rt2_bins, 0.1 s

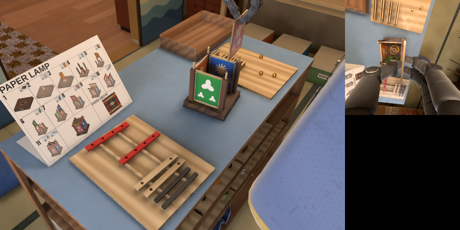R 661 -336 382, -2 -1 -100, -92 -40 3, 0, tips 0 -10 176, 15 11 177, -15 10 178. Base. Camera 29 404 797, 60 -43 -68, -58 -81 0

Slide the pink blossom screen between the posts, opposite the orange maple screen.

0 124 131 125 128 128 128 255 128 128 128 128 128 128 128 128 128 128 128 128
